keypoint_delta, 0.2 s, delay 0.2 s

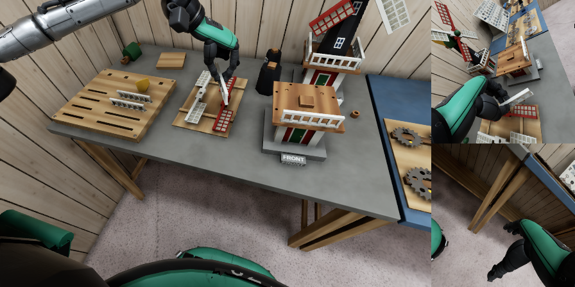R 451 646 -139, -1 100 1, 29 -1 96, 96, tips 15 -12 123, 21 106 124, 4 106 125, -13 107 122, -28 104 102. L 7 291 422, 0 100 0, -98 0 -21, 4, tips 15 -36 124, 24 -55 125, 6 -56 125, -10 -43 56, -22 -42 50. Base. Head 17 49. Camera 1315, -2 81 59, 100 3 0

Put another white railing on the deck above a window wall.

R500500500t500500500i500500500m500500500r500500500l500500500 L602488487505500509497499495t501492498i499505498m500504498r500500500l500500500 B500500500 E499499
